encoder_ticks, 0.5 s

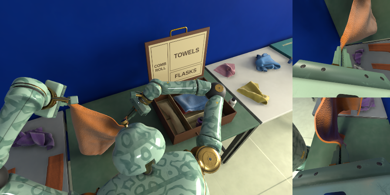R joints 132 44 -96 115 -62 57 -60, 470 -21 213, -5 75 -66, 96 21 17, 3. L joints 162 43 -79 95 160 -132 -20, 464 200 456, 56 -15 -81, -61 59 -53, 4. Torso joints 156. Base. Camera -30 48 924, 62 -22 -75, -38 -92 -5
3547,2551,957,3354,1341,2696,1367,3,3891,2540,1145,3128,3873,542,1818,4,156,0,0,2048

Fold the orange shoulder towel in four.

3719,2587,909,3409,1230,2750,1532,0,3882,2607,1118,3192,3853,583,1931,3,156,0,0,2048
